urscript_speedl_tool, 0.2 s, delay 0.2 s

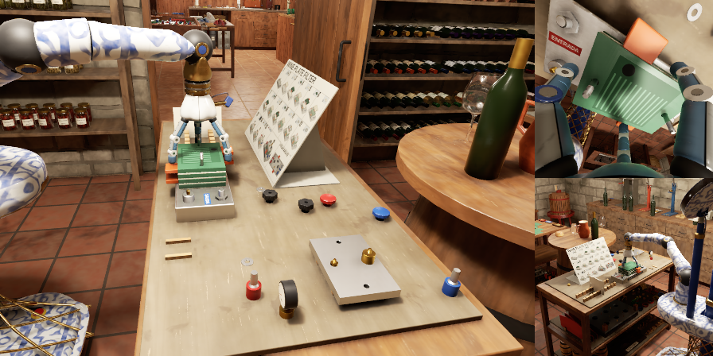R -156 370 871, -1 100 1, 21 1 -98, 138, tips 0 -76 147, 67 38 147, -67 38 147. Base. Camera 479, 2 45 89, 100 -4 0

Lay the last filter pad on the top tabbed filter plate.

speedl(in_tool([0.000, 0.000, -0.026, 0.00, 0.00, 0.00]), a=5)
rq_move(8)
set_thumb([0.000, 0.000, 0.000])
set_index([0.000, 0.000, 0.000])
set_middle([0.001, -0.003, -0.005])
set_base([0.000, 0.000, 0.00])
